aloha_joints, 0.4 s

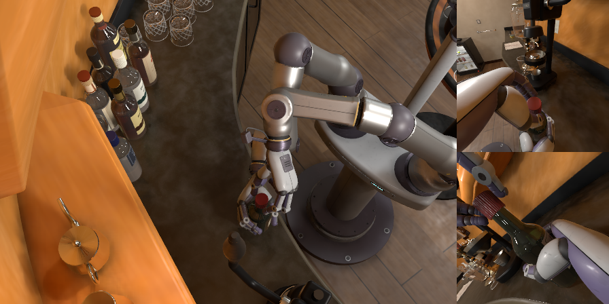R joints -7 31 134 -26 -57 73, 558 -65 995, 30 94 -18, 95 -31 -1, 31, tips 16 27 135, 25 77 137, 6 73 136, -15 82 132. L joints -55 57 52 -57 98 145, 549 -96 1127, 49 -8 -87, -17 -99 0, 42, tips 17 -22 137, 25 -80 138, 6 -80 138, -11 -30 88. Camera 858 116 2199, -29 -31 -90, -71 71 -2
[-0.958, 0.988, 0.908, -0.988, 1.719, 2.524, 0.39, 0.017, -0.022, 0.137, 0.025, -0.080, 0.138, 0.006, -0.080, 0.138, -0.011, -0.030, 0.088, -0.129, 0.542, 2.346, -0.456, -1.000, 1.282, 0.30, 0.016, 0.027, 0.135, 0.025, 0.077, 0.137, 0.006, 0.073, 0.136, -0.015, 0.082, 0.132]

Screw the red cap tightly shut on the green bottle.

[-0.958, 0.981, 0.923, -0.988, 1.709, 2.524, 0.30, 0.017, -0.028, 0.137, 0.025, -0.076, 0.138, 0.005, -0.075, 0.138, -0.011, -0.030, 0.087, -0.128, 0.543, 2.346, -0.457, -1.000, 1.282, 0.16, 0.018, 0.054, 0.128, 0.025, 0.062, 0.134, 0.005, 0.066, 0.133, -0.017, 0.077, 0.131]
